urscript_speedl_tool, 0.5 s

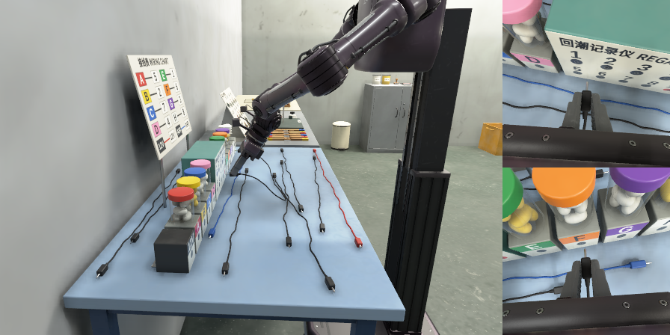R -40 376 1399, -54 84 9, 16 0 99, 13. L -57 370 1088, -54 84 -3, -5 0 100, 13. Base. Camera 462, 0 31 95, 100 0 0

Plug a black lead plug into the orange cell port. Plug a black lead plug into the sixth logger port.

speedl(in_tool([-0.021, -0.004, 0.080, 0.10, -0.01, -0.16]), a=5) # right
rq_move(255) # right
speedl(in_tool([-0.025, 0.044, 0.077, -0.09, 0.01, 0.16]), a=5) # left
rq_move(255) # left
set_base([0.000, 0.000, 0.000])
